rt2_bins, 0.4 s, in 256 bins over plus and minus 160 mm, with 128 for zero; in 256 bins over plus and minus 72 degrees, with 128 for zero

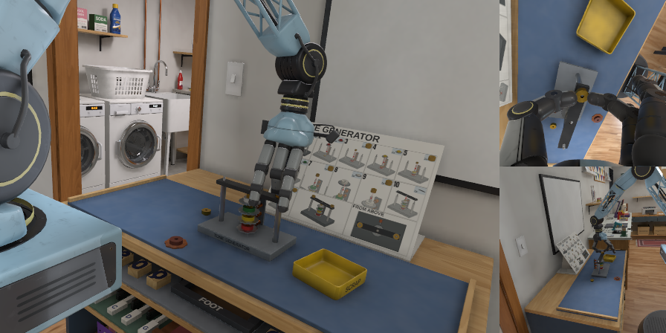R 614 -113 150, -12 -3 -99, -98 -18 12, 16, tips 0 -21 158, 30 95 176, 0 18 161, -30 95 176. Camera -99 -438 411, 84 48 -26, 52 -85 9

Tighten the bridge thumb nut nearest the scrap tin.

0 128 128 128 128 128 129 222 128 111 137 128 128 128 128 154 147 128 128 128
